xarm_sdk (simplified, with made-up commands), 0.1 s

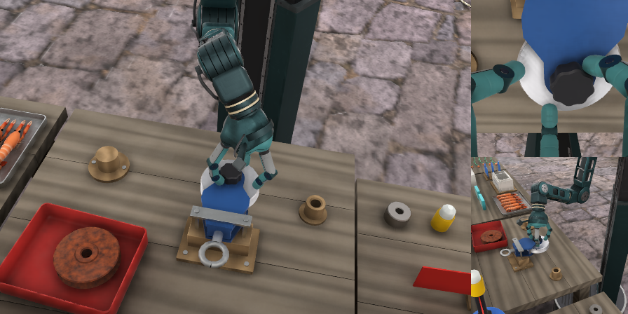R 306 287 115, 1 0 -100, 3 -100 0, 60, tips 0 -36 152, 39 23 154, -29 16 152. Base. Camera 806 655 823, -54 -42 -73, -66 74 6
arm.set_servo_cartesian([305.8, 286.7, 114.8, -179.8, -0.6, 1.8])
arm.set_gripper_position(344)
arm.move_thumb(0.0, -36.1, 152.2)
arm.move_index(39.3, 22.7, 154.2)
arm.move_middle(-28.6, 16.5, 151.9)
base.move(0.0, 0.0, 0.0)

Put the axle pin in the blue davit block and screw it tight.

arm.set_servo_cartesian([312.7, 269.4, 114.1, -179.8, 0.1, 1.6])
arm.set_gripper_position(317)
arm.move_thumb(0.0, -35.8, 152.2)
arm.move_index(30.0, 17.2, 151.6)
arm.move_middle(-30.5, 17.6, 152.0)
base.move(-0.2, 0.0, 0.0)
